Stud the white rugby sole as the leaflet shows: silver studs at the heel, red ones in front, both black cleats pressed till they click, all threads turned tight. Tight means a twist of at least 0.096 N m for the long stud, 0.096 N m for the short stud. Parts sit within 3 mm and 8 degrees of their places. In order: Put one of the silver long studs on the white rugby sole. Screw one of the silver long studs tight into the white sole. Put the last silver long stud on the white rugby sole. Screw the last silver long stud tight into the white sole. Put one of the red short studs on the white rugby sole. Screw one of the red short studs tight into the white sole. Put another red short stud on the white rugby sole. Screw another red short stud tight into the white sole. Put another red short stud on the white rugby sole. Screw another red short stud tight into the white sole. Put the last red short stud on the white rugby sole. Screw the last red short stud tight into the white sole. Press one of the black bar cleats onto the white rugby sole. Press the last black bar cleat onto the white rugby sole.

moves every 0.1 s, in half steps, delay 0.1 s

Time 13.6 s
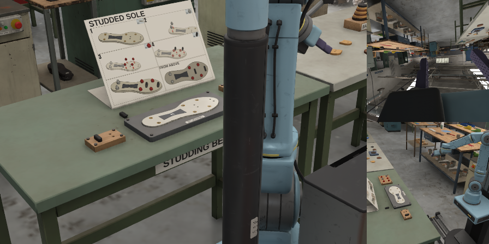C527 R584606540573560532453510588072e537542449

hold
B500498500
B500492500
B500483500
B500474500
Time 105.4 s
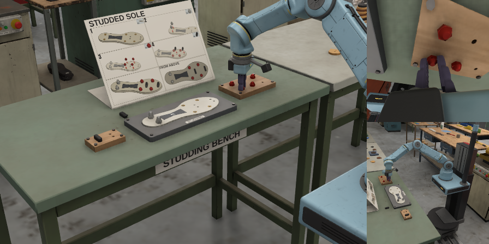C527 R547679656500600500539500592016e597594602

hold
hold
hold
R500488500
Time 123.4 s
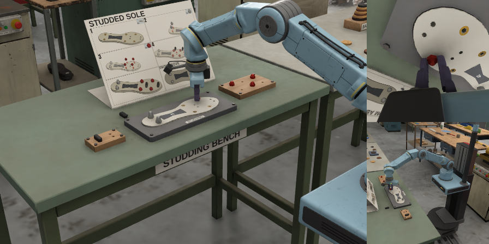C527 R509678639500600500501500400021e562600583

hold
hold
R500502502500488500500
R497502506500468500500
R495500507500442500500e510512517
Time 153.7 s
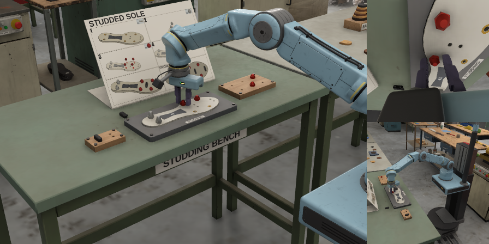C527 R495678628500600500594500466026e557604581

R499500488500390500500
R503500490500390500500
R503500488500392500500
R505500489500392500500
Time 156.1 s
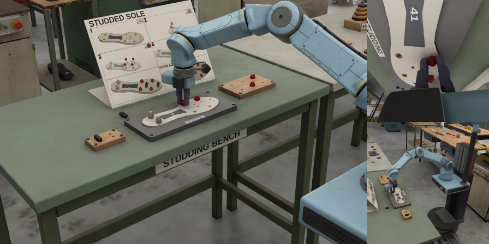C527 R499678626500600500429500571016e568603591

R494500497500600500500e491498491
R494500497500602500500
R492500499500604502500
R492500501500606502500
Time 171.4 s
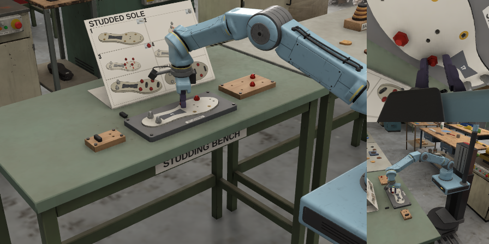C527 R497678629500600500513500401026e555603578

R490500499500414500500
R491500495500398500500
R491500493500396500500
R493500493500394500500
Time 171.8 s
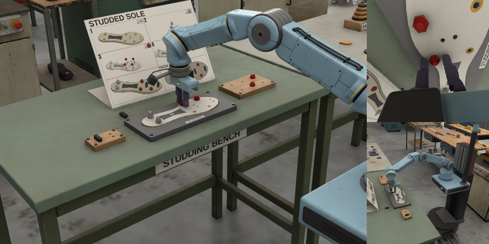C527 R495678629500600500564500423026e556604580

R495500490500394500500e513500513
R497500488500394500500e513498513
R501500488500394500500e513494511
R501500488500394500500e513494511
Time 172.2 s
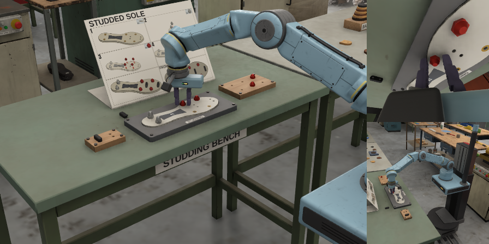C527 R494678627500600500600500494026e559605583

R505500489500394500500e515492511
R507500491502394500500e515490513
R509498493502394500500
R510498495500394500500
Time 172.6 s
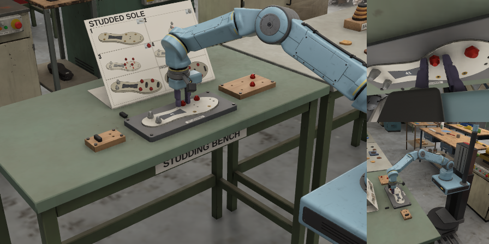C527 R495678625500600500566500575026e563602586

R510500495500394498500
R510502497500394500500
R510500501500396500500
R512500503500396500500
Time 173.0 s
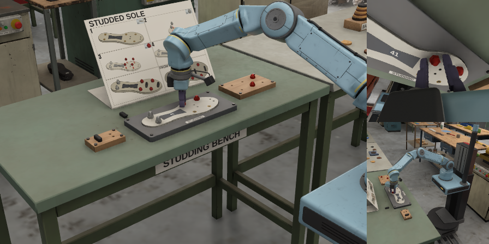C527 R497678624500600500491500600026e567601589

R510502503500400500500
R509500507500400500500e518508520
R505500508500412500500
R499500508500432500500
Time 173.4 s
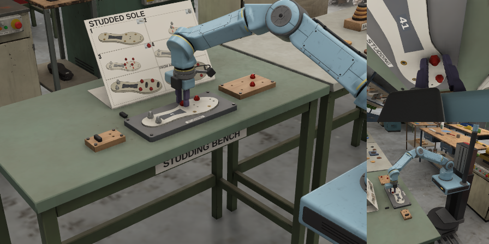C527 R499678625500600500425500566026e570603592

R497500506500460500474
R498500504500484500500
R500500502
hold
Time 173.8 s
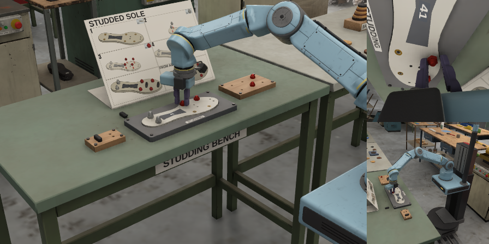C527 R499678626500600500410500544017e570604593

hold
hold
R500500498500522500500
R498500496500558500500
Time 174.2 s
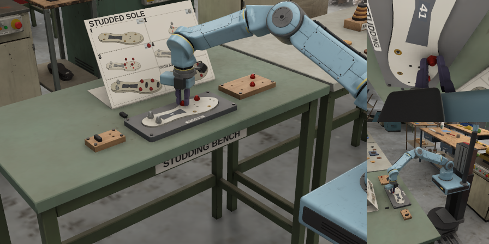C527 R499678626500600500410500544016e570604593

R495500494500584500500
R493500495500596500500
R494500497500600500500
R492500499500604500500e491502491
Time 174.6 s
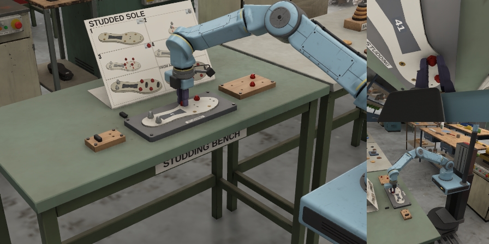C527 R498678625500600500457500590016e567602589

R492500499500604500500e489502491
R492500501500604500500
R492500503500606500500
R494500503500606502500
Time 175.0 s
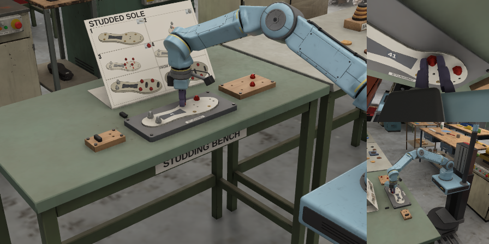C527 R496678625500600500535500594016e564603587

R494500505500606502500
R495500507500604500500
R495500507500604500500
R497500506500606500500
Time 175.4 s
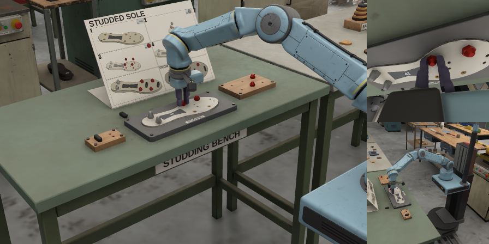C527 R495678626500600500592500540016e560603584

R499500508500606500500
R501500508500606500500
R503500508500606500500e493502495
R505500508500604500500
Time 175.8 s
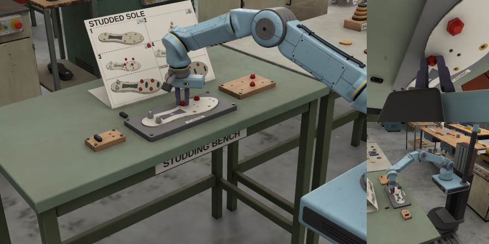C527 R495678628500600500596500471016e558603581

R505500506500604500500
R504500504500604500500
R506500503500596500500
R506500503500584500500
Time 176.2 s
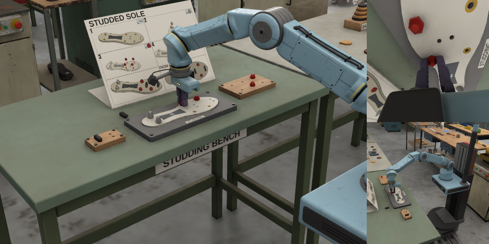C527 R496678629500600500546500411016e556603579

R504500502500552500500
R502500500500520500500
hold
R500500500
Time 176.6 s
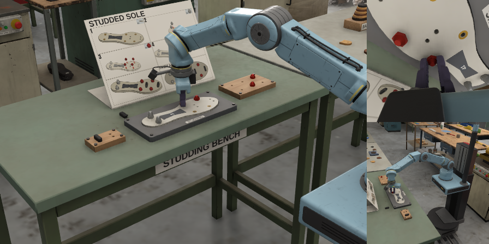C527 R497678629500600500506500400016e555602577

R500500500500500500510
hold
hold
hold
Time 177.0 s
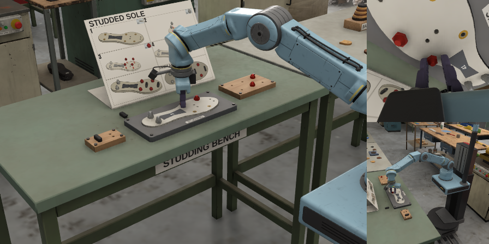C527 R497678629500600500506500400026e555602577

R500500500500498500500
R498500502500484500500
R495500507500464500500
R492500505500436500500
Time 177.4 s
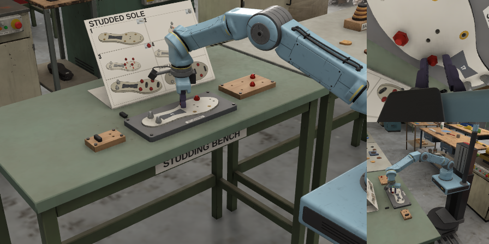C527 R497678629500600500511500401026e555603578

R492500499500410500500
R491500493500398500500
R491500493500392500500
R493500493500392500500e512504515
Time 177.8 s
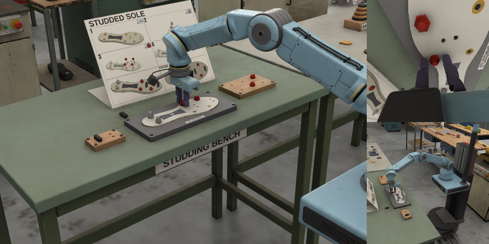C527 R495678629500600500574500433026e557605581

R495500490500394500500e513502513
R499500488500394500500e511496511
R499500488500394500500e511494509
R503500490500396500500e513494511
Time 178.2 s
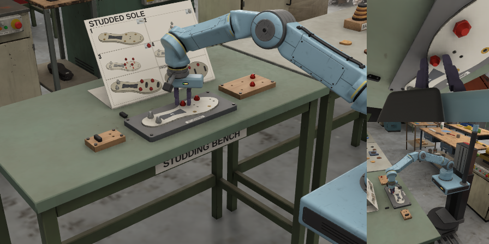C527 R494678627500600500600500498026e559604583

R505502489500394498500e515494511
R505498489502394500500
R507500491500394500500
R510500495500394500500
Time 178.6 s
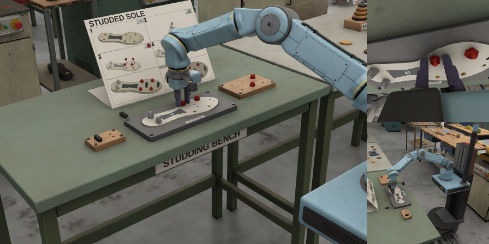C527 R495678625500600500570500571026e562603585

R512500499500394500500
R512498499500394500500
R512500501500396500500
R510502501500398500500
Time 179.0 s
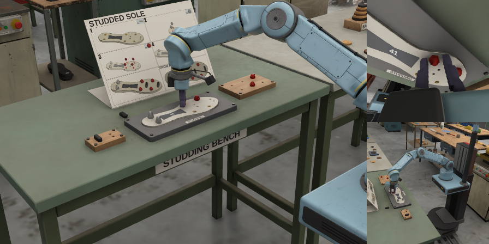C527 R498678624500600500487500599026e567601589

R509500505500400500500e518508518
R509500507500400500500e518510520
R505500510500416500500
R499500506500438500474
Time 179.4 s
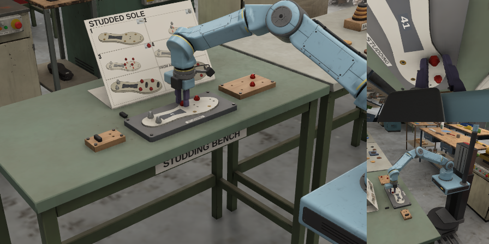C527 R500678625500600500422500563026e570603592

R494502505500464500500
hold
R500500502
hold
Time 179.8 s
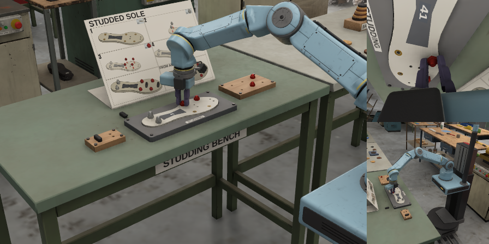C527 R499678626500600500410500544016e570604593

hold
R500500500500502500500
R500500498500532500500e491492489
R498500496500574500500
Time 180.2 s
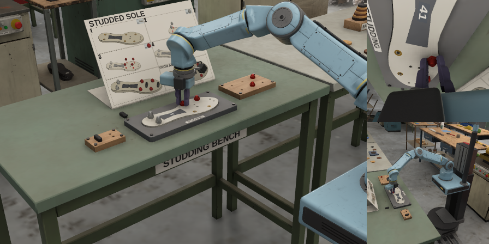C527 R499678626500600500411500545016e570604593

R496500496500596500500
R494500497500602500500
R494500497500602500500
R492500499500602500500
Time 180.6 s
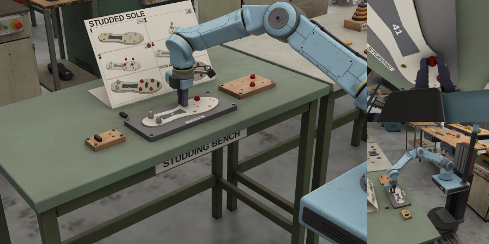C527 R498678625500600500456500590016e567602589

R492500499500602500500
R492500501500604500500
R492500503500606500500
R494500503500606500500
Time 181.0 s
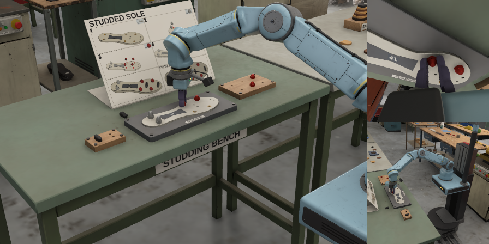C527 R497678625500600500533500594016e563602585

R494500505500606500500
R497500506500608500500
R497500506502608500500
R499500508502606500500
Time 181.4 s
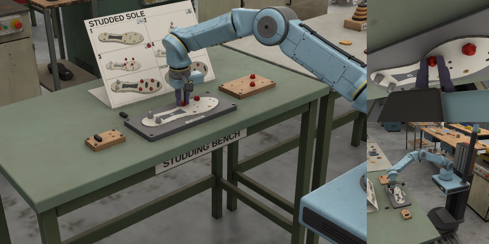C527 R495679626500600500592500540016e559603582

R499500508500606500500
R501500508500608500500e491504493
R503500506500608500500
R505500506500608500500
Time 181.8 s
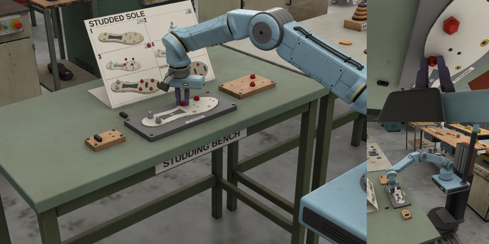C527 R495679628500600500587500451016e556604579

R505500506502606500500
R504500504502596500500
R504500502500578500500
R502500502500558500500
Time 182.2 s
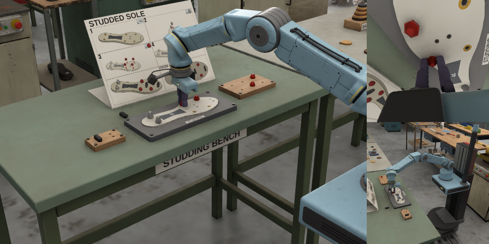C527 R497679629500600500531500405016e554603576

R502500502502542500500
R500500502500526502500
R500500502500512500500
hold
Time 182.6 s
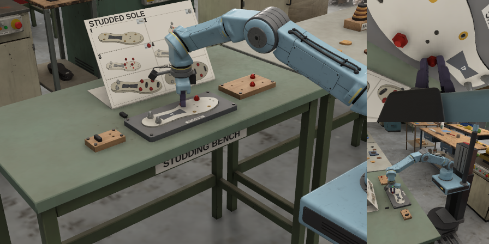C527 R497679629500600500505500400016e553603575

hold
R498500500500502500510
hold
hold
